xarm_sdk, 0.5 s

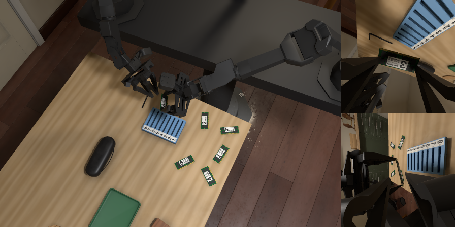R 397 -145 153, 25 79 -56, 22 -61 -76, 28. L 407 -102 132, 20 -64 -74, 95 30 0, 64. Camera 852 153 1162, -37 -19 -91, -40 92 -3
right.set_servo_cartesian([397.2, -145.3, 152.7, -126.2, -19.1, -4.4])
right.set_gripper_position(361)
left.set_servo_cartesian([407.4, -102.0, 132.4, -179.6, 42.2, 107.8])
left.set_gripper_position(825)

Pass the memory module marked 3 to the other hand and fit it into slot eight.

right.set_servo_cartesian([397.9, -132.6, 141.1, -126.1, -19.6, -4.2])
right.set_gripper_position(232)
left.set_gripper_position(790)
